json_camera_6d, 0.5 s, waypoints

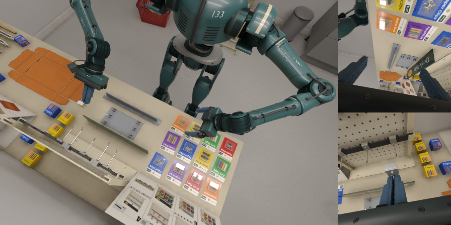R -328 -49 685, -39 84 37, -88 -46 10, 3. L 106 40 748, -63 3 77, -45 80 -40, 110. Base. Camera 878, 9 -40 -91
{"right": {"position": [-0.328, -0.049, 0.685], "rotation": [-0.253, 0.284, -0.925, -0.884, -0.455, 0.102], "gripper": 0.003}, "left": {"position": [0.106, 0.040, 0.748], "rotation": [0.626, 0.603, 0.494, -0.453, 0.797, -0.398], "gripper": 0.110}, "base": [0.000, 0.000, 0.000]}

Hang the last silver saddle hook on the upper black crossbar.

{"right": {"position": [-0.375, -0.006, 0.562], "rotation": [-0.255, 0.287, -0.924, -0.885, -0.455, 0.103], "gripper": 0.000}, "left": {"position": [0.106, 0.040, 0.748], "rotation": [0.626, 0.603, 0.495, -0.454, 0.797, -0.398], "gripper": 0.110}, "base": [0.000, 0.000, 0.000]}
